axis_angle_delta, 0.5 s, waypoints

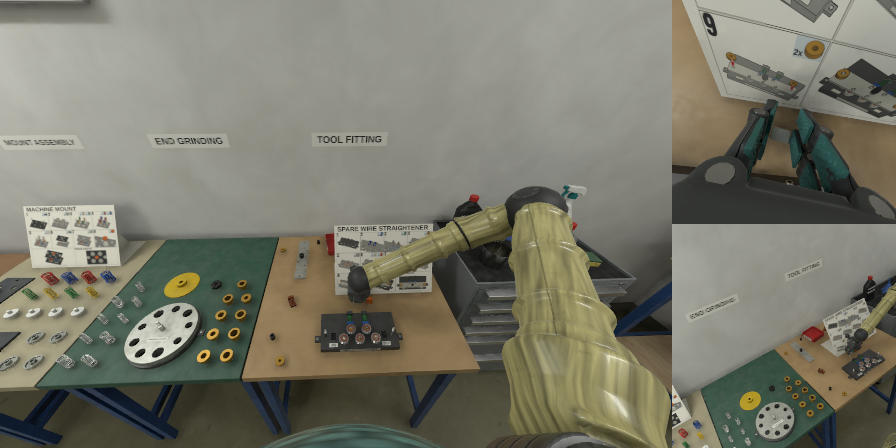R 665 -281 919, 40 -15 -90, -37 -93 0, 28. Base. Head -17 36. Camera 134 -27 1697, 78 -24 -58, -29 -96 0

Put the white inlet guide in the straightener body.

position: 0.0 -0.1 1.2; rotation: 0.07 -0.74 0.67 0.1; gripper: 1.3
base: 0.0 0.0 0.0
head: 0.1 0.0
